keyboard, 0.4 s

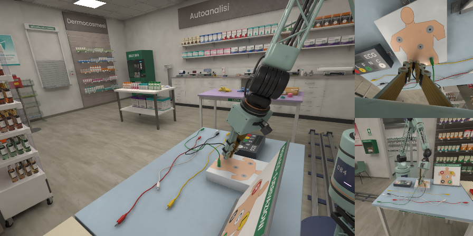R 193 374 655, -21 90 39, -88 0 -47, 10. Camera 451, -2 30 95, 100 6 0

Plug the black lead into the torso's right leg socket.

> f9 x10
